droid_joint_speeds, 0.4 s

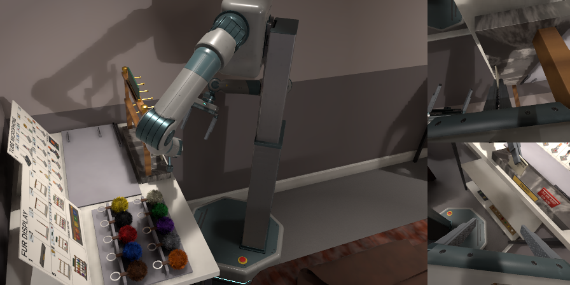R joints -32 10 -14 125 -150 69 -68, 260 -65 816, 24 55 -80, 96 -22 14, 128. L joints 37 61 -111 116 -65 -25 -74, 354 180 851, 47 -68 -56, 82 57 1, 3. Torso joints 905. Base. Camera -170 1527 1828, 17 -82 -54, -97 -23 5

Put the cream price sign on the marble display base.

[0.00, 0.00, 0.00, 0.00, 0.00, 0.00, 0.00, 0.00, -0.15, -0.06, 0.09, -0.20, -0.53, -0.03, 0.47, 1.00, 0.000, 0.000, 0.000, 0.000]
